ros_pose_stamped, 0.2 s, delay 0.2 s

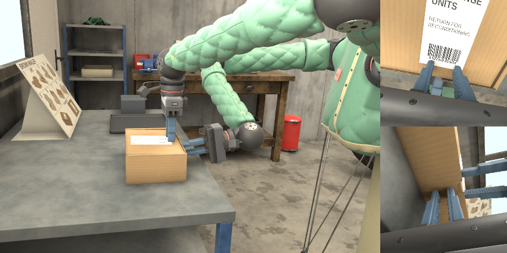R 701 264 907, 96 22 -17, 17 3 99, 14. L 741 273 950, 1 0 -100, 22 -97 0, 34. Base. Camera 660 1194 1248, 2 -96 -28, -100 -4 4
right_pose: {position: {x: 0.7006, y: 0.2640, z: 0.9065}, orientation: {x: 0.478, y: 0.597, z: 0.505, w: 0.400}}
right_gripper: {position: 0.0143}
left_pose: {position: {x: 0.7408, y: 0.2730, z: 0.9505}, orientation: {x: -0.994, y: -0.112, z: -0.005, w: 0.001}}
left_gripper: {position: 0.0341}
base: {forward: 0.0000, left: 0.0000, turn_left: 0.000}

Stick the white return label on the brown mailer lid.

right_pose: {position: {x: 0.6729, y: 0.2493, z: 0.9193}, orientation: {x: 0.480, y: 0.602, z: 0.498, w: 0.398}}
right_gripper: {position: 0.0486}
left_pose: {position: {x: 0.7381, y: 0.2982, z: 1.0156}, orientation: {x: -0.994, y: -0.112, z: 0.000, w: -0.001}}
left_gripper: {position: 0.0520}
